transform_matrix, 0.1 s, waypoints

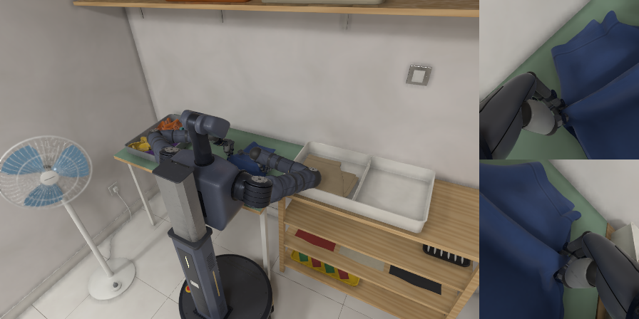R 509 12 779, 1 0 -100, 99 12 1, 0, tips 14 46 123, 22 62 126, 4 51 124, -13 50 122, -28 53 109. L 506 232 821, 2 0 -100, -100 1 -2, 0, tips 15 -36 124, 21 -50 126, 5 -49 126, -13 -47 122, -27 -49 109. Base. Camera -640 -687 1880, 64 48 -60, 54 -84 -9
right matrix: -0.125 0.992 0.011 0.509 0.992 0.125 0.003 0.012 0.002 0.011 -1.000 0.779; gripper: 0.000; thumb: 0.014 0.046 0.123; index: 0.022 0.062 0.126; middle: 0.004 0.051 0.124; ring: -0.013 0.050 0.122; little: -0.028 0.053 0.109
left matrix: -0.013 -1.000 0.020 0.506 -1.000 0.013 -0.001 0.232 0.001 -0.020 -1.000 0.821; gripper: 0.000; thumb: 0.015 -0.036 0.124; index: 0.021 -0.050 0.126; middle: 0.005 -0.049 0.126; ring: -0.013 -0.047 0.122; little: -0.027 -0.049 0.109
base: 0.000 0.000 0.000

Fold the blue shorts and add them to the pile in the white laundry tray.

right matrix: -0.121 0.993 0.011 0.509 0.993 0.121 0.013 0.012 0.011 0.013 -1.000 0.794; thumb: 0.016 0.058 0.118; index: 0.021 0.052 0.123; middle: 0.004 0.049 0.124; ring: -0.013 0.051 0.122
left matrix: -0.014 -1.000 0.017 0.508 -1.000 0.014 0.000 0.233 0.000 -0.017 -1.000 0.829; thumb: 0.017 -0.056 0.117; index: 0.020 -0.036 0.120; middle: 0.005 -0.043 0.123; ring: -0.013 -0.048 0.122
